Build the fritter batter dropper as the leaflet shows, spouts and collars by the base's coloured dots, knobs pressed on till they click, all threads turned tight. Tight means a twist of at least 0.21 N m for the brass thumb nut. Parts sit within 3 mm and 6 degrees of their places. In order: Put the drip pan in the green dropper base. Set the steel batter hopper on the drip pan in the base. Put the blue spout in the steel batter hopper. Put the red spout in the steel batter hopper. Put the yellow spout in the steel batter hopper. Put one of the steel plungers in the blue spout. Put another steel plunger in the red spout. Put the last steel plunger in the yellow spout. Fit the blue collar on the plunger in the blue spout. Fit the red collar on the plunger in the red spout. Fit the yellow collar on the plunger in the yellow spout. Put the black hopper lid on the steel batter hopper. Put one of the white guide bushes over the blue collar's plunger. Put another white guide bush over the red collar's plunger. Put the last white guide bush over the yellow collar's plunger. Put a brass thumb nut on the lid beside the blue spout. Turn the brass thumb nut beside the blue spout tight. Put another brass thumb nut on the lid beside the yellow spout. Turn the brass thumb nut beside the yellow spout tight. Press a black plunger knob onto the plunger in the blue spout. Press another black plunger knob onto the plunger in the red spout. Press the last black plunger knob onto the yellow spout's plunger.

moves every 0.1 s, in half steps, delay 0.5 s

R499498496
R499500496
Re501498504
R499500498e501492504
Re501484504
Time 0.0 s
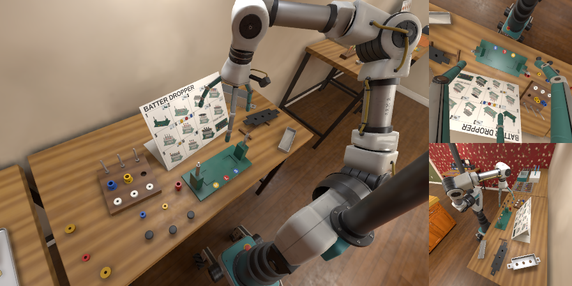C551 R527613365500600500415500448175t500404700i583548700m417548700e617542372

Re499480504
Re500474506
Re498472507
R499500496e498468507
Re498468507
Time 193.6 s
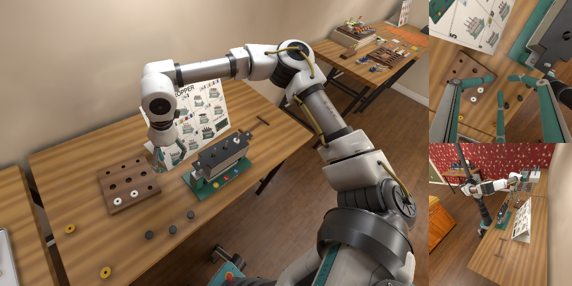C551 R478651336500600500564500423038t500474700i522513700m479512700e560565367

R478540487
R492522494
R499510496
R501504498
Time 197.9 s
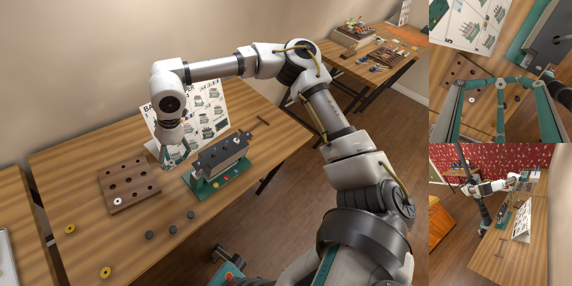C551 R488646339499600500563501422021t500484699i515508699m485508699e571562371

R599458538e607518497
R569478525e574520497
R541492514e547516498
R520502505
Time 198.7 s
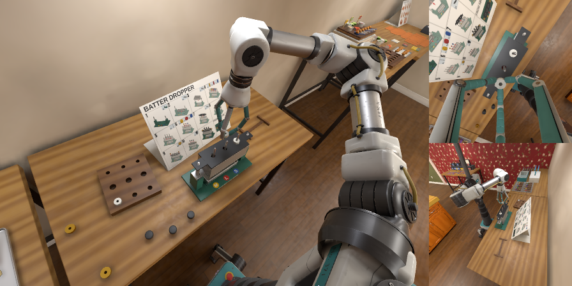C551 R530624357499600500563500423021t500484699i515508699m485508699e617561375

hold
hold
R502512501
R503528505501498502500
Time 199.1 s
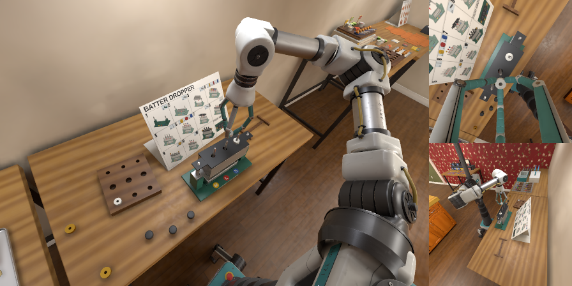C551 R533624359500600500563500423021t500484699i515508699m485508699e619562375

R504542507
R503544503
R502538499
R501528498
hold
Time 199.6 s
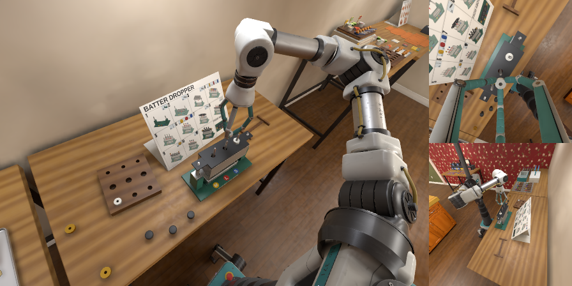C551 R533625359501600500563500423021t500484699i515508699m485508699e619563375

hold
hold
R499516496
R499534498
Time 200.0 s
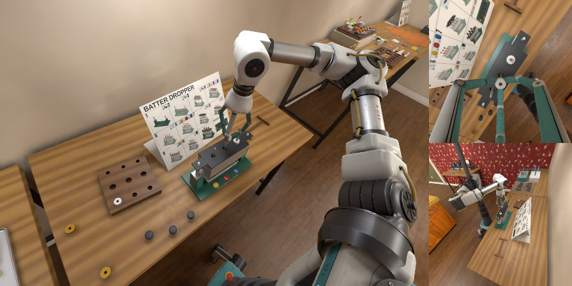C551 R533633360500600500564500423021t500484699i515508699m485508699e620566376

R499548498e507514502
R499548498
R499538496
R499528496
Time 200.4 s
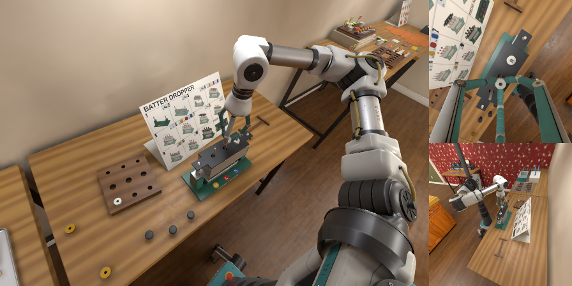C551 R533635360500600500564500423021t500484699i515508699m485508699e621567376

hold
hold
hold
hold
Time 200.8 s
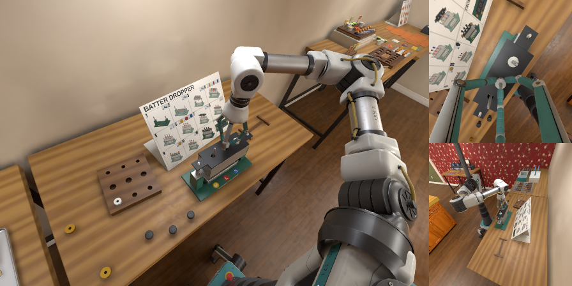C551 R533644360500600500564500423021t500484699i515508699m485508699e620569376

R499498498t500503499i495497498m505497498
Rt500499500i500500501m500500501
Ri501500500m499501500
Rt500499500i501501500m499501500
Rt500498500i502501499m498501499
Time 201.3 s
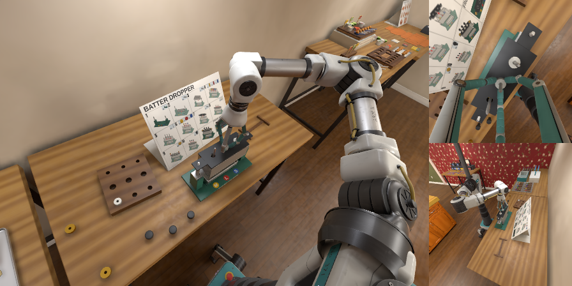C551 R533647360500600500564500423021t500484699i515508699m485508699e620570377

Rt500497500i502501500m498501500
Rt500494500i505503500m495503500
Rt500495500
Rt500496500
